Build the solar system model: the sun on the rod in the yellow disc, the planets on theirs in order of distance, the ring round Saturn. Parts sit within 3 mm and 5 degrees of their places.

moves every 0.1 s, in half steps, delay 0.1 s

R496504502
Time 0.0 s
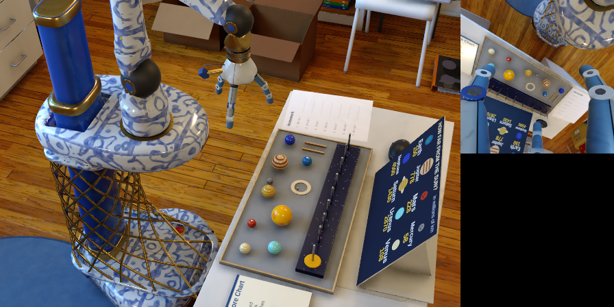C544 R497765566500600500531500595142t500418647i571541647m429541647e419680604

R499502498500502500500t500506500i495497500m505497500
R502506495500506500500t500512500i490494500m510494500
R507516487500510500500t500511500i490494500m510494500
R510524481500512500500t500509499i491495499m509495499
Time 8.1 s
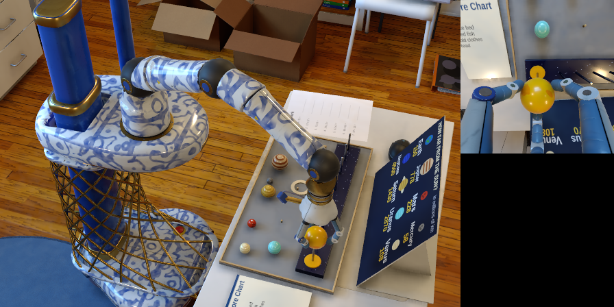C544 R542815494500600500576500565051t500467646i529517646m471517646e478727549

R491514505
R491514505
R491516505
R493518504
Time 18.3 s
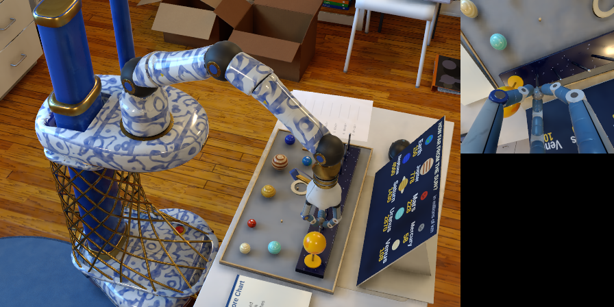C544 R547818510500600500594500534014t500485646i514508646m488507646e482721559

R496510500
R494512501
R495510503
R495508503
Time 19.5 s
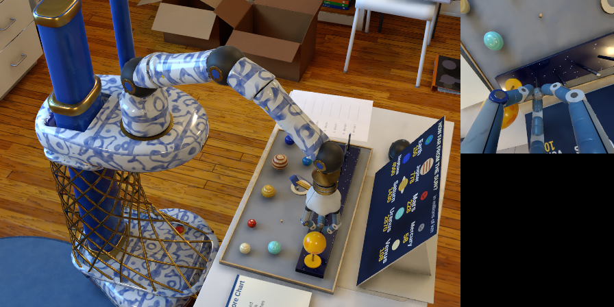C544 R547824510500600500594500534014t500485646i514508646m488507646e483724558

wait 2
R495502503t500507497i490494495m510494495
Rt500501500i499500500m501500500
R495500503t500499500i501500500m499500500
R495498503t500499500i501501500m499501500
R495488503t500498499i502501499m499501499
R492476502t500498499m498501499
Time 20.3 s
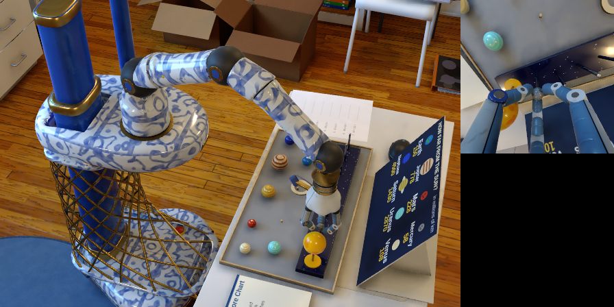C544 R547823510500600500594500534019t500483647i516509646m486509647e483723558

R482456501t500491500i507504500m492505500
R468446499500498500500t500490500i508504500m491505500
R437462498i506503501e496494500
R410488497500496500500t500497500m496502500
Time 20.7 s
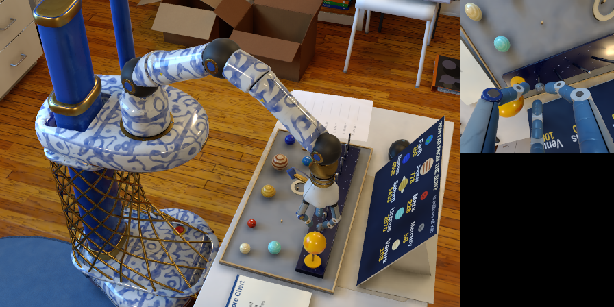C544 R543814510500600500594500535035t500474646i522513646m478513646e478715560

R397512494500496500500
R396530493500496500500
R399538493500494500500
R400540495501494502500
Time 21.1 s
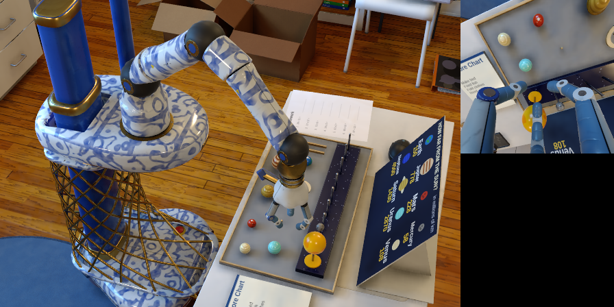C544 R521818508501600500592499538040t500472646i524514647m476514646e468706560

R404542495501496502500
R413544495500496500500
R433544498500496500500
R453542498
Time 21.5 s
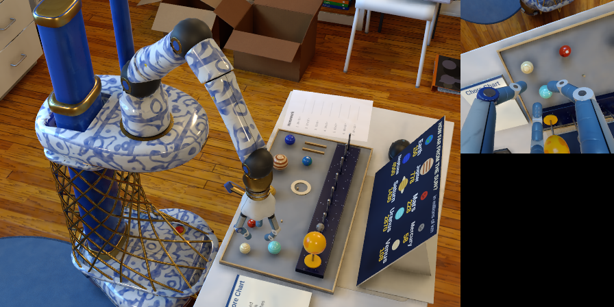C544 R504825507501600500591500541040t500472646i524514647m476514646e462704557

R475534500
R488524499
R496512500500498500500
R496506502
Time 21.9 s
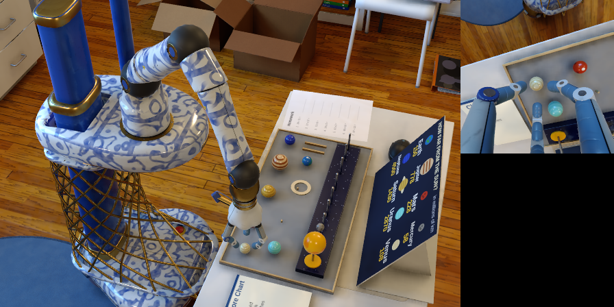C544 R498833507500600500591500542040t500472646i524514647m476514646e461706553

R496502502500500500500
hold
hold
R496508502
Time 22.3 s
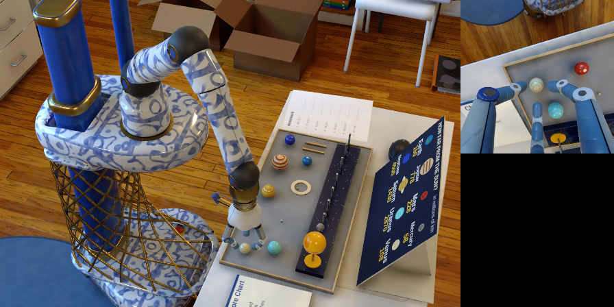C544 R498833507500600500590500543040t500472646i524514647m476514646e461707553

R495516503
R494526501
R494530501
R496526500
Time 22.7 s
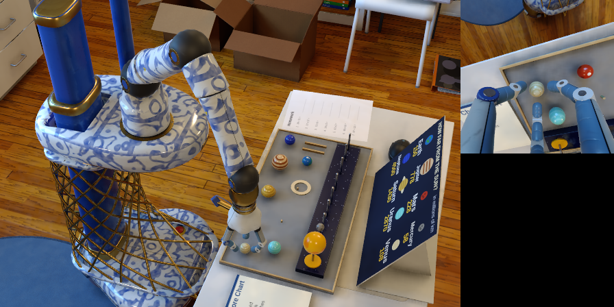C544 R497837507500600500590500543040t500472646i524514647m476514646e462708552

R496518502
hold
hold
hold
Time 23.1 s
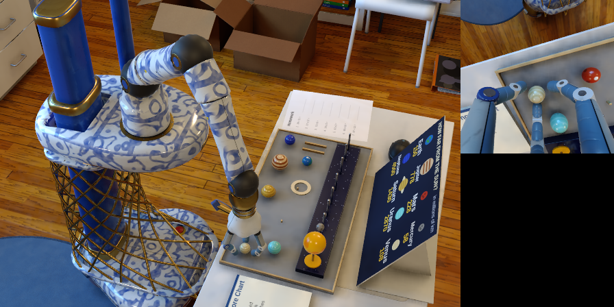C544 R497840507500600500590500543040t500472646i524514647m476514646e463711550

hold
hold
R495502498
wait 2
R496500502
hold
Rt500502500i497499500m502499500
Rt500505500i495498500m503498500
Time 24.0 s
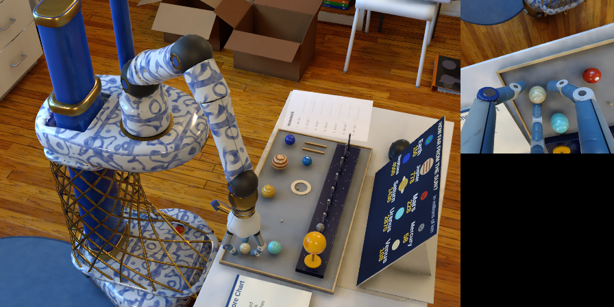C544 R497840507500600500590500543039t500473646i524513647m476514646e463711550

R498502501i495497500m503498500
Rt500505500i495497500m503498500
Rt500505500i495497500m504498500
Rt500505500i495497500
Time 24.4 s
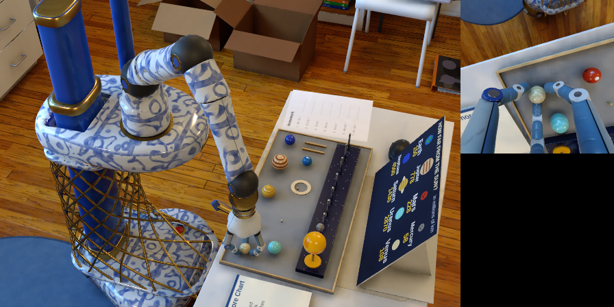C544 R497840507500600500590500543028t500478646i518511647m480512646e463711550

Rt500502500i498499500m504498500
Rt500503499i496497498m502498499
Rt500508496i489493494m509494495
Rt500514494i482490490m516491492
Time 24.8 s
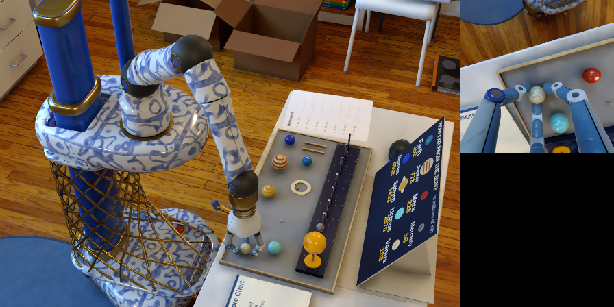C544 R497840507500600500590500543024t500480647i517510647m481511646e463711550

R497498499t500511495i486492492m512493494
R498488501
R501476502
R519464506t500511495i486491493m513493494
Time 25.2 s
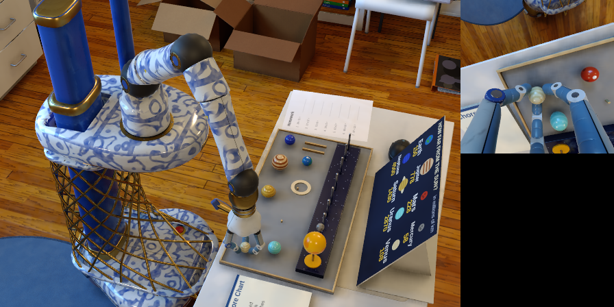C544 R497838507500600500590500543022t500481646i515509646m482510646e463709551

R542456514t500510495i487492493m512494494
R566456521500498500500
R584458525500496500500
R591460526500494500500
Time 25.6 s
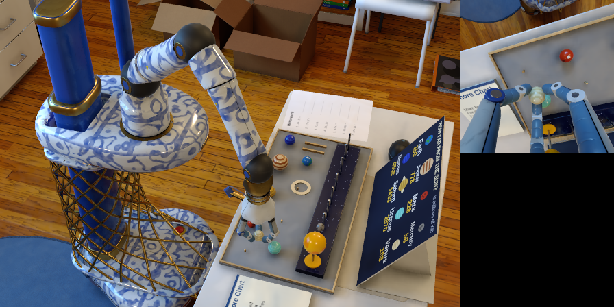C544 R509829510500600500590500543022t500481646i516509646m482510646e465707556

R594462526
R594464526502496499500
R592464527502494499500
R588466528499494498500
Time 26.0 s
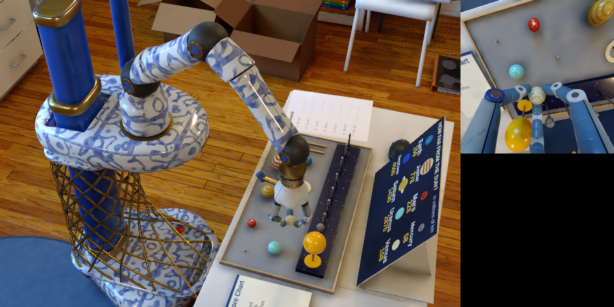C544 R533820516500600501588500547022t500481646i516509646m482510646e474710562

R581470524499496498500
R568480520500496500500t500510496
R552490517
R531502511
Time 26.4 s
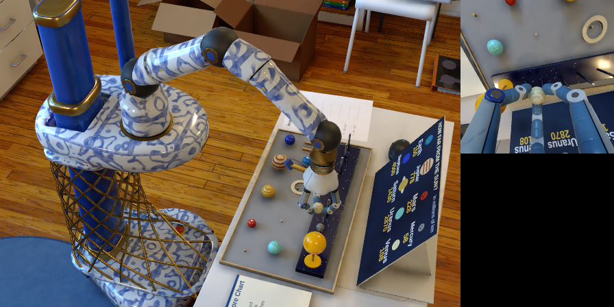C544 R547815520499600500587501550022t500481646i516509646m482510646e480715564

R513510507
R501510502
hold
hold
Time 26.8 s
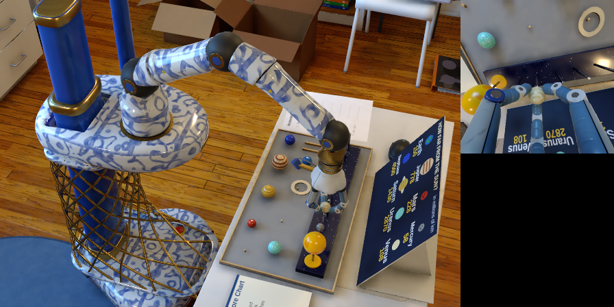C544 R551817521499600500587501550022t500481646i516509646m482510646e483718564

hold
R495502503
R496508505
R497510504
R496510502
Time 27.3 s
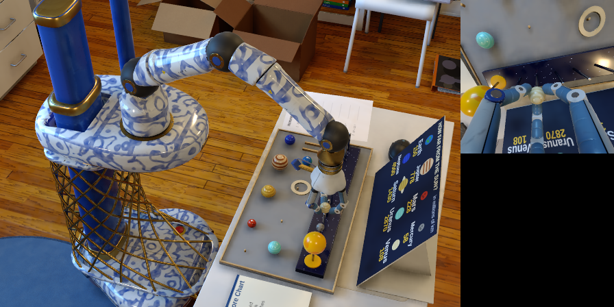C544 R551818521499600500587500550022t500481646i516509646m482510646e483718564

R494510501
R494512501
R496512502
R496510502
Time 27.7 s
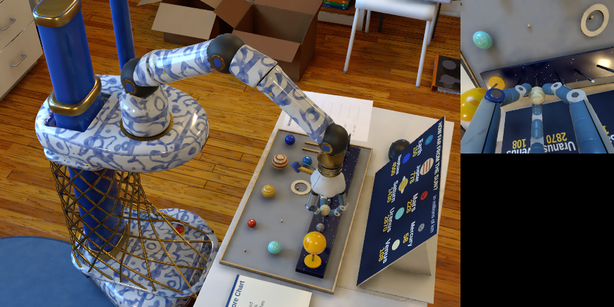C544 R551820521499600500587500550022t500481646i516509646m482510646e484720563

R495510503
R495510503
R496510502
R496510502
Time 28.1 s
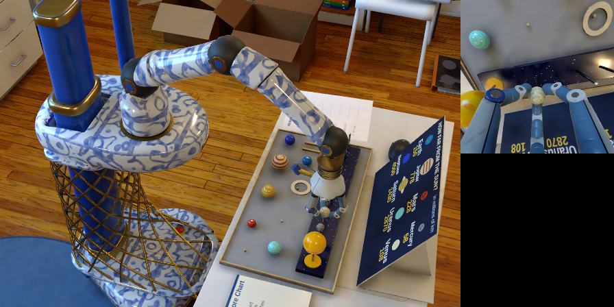C544 R551822521499600500587500550022t500481646i516509646m482510646e484720563

R496512500i488491493
R494512501
R495508503
hold
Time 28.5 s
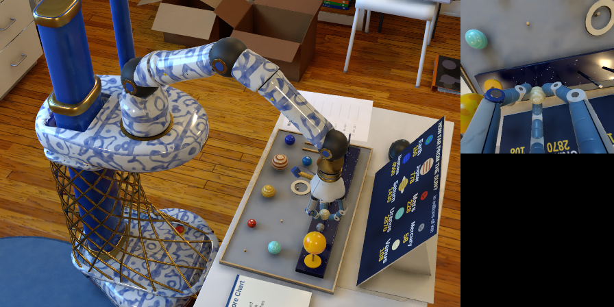C544 R551824521499600500587500550022t500481646i516508646m483510645e485721563

Rt500512495i485491492m513492494
Rt500514494i483490491m515491493
Rt500515492i482489489m517490491
Rt500508497i491494495m509495496
Rt500499500i500499500m501500500
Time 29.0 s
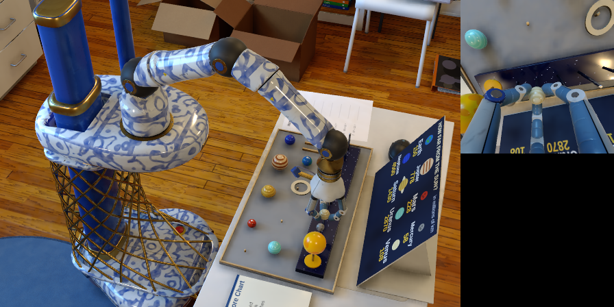C544 R551824521499600500587500550022t500481646i516509646m483510646e485721563

R496500500i501500500m499500500
Rt500498500i501501500m499501500
R496492502t500498500i501501500m498501500
R495480503t500497500i502501500m498501500
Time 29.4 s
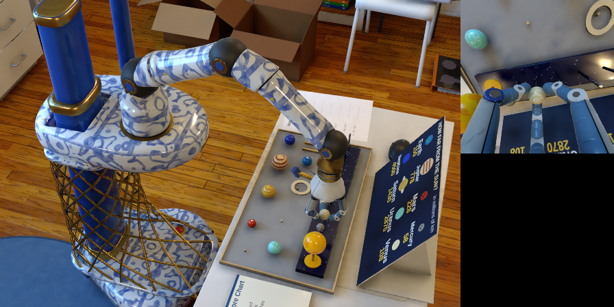C544 R551824521499600500587500550026t500479646i518509647m481511646e485722563

R493474517t500494500i507504500m494504500
R493474542t500494500m495503500
R493480572e523506533
R491492593i502502500e524502544
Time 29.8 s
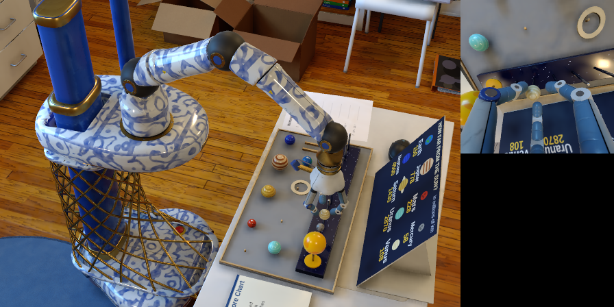C544 R551820525500600500587500550038t500473647i523513647m476514646e483717566

R489502606500498500500e525502546
R489508610m500500501
R491510609
R490510608
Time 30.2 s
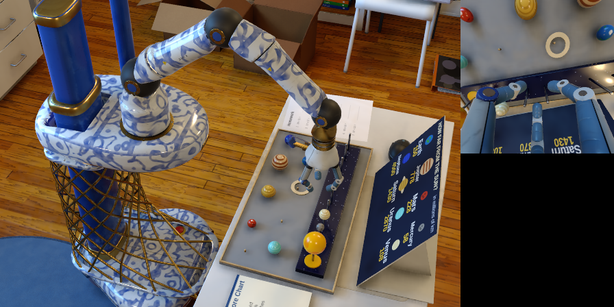C544 R549819550500600500586500550042t500471647i525514647m475515647e482707581

R490508608
R488510609
R489516606
R491524596
